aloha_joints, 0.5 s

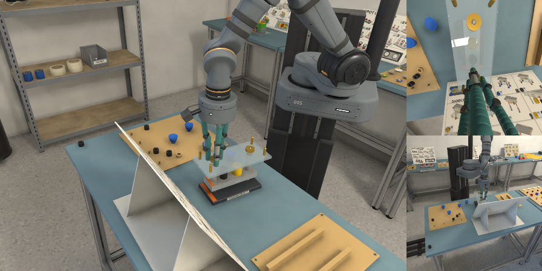R joints -28 84 34 115 -10 37 114, 386 -212 134, 0 0 -100, -1 100 0, 26. Torso joints 868. Base. Camera 1089 20 678, -79 -30 -54, -37 93 2
[-0.482, 1.469, 0.589, 1.999, -0.168, 0.643, 1.987, 0.20, 0.868, 0.000, 0.000, 0.000]

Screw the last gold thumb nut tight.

[-0.522, 1.509, 0.605, 1.964, -0.172, 0.664, 2.895, 0.15, 0.868, 0.000, 0.000, 0.000]
